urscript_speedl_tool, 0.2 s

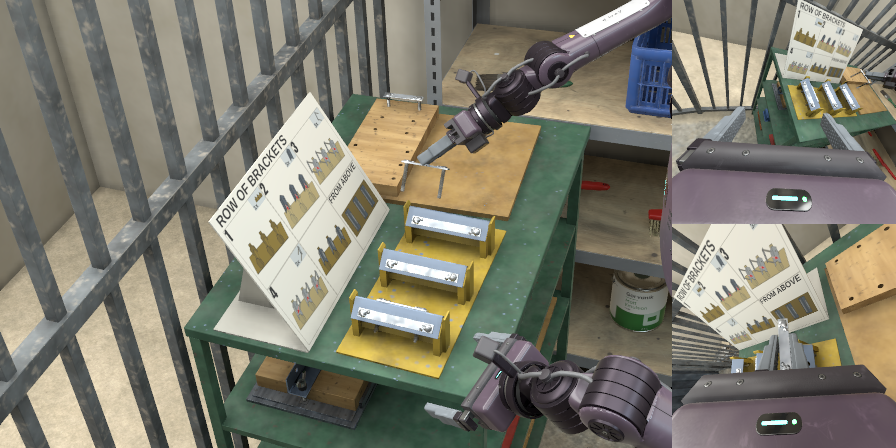R 79 1065 1520, -82 57 -8, 32 56 76, 15. L 80 985 893, -54 51 67, 62 -30 72, 110. Base. Camera 1238, -6 62 78, 100 9 0

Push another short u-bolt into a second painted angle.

speedl(in_tool([-0.168, -0.164, -0.001, 0.24, 0.03, 0.32]), a=5) # right
rq_move(255) # right
speedl(in_tool([0.000, 0.000, 0.000, 0.00, 0.00, 0.00]), a=5) # left
rq_move(0) # left
set_base([0.000, 0.000, 0.00])
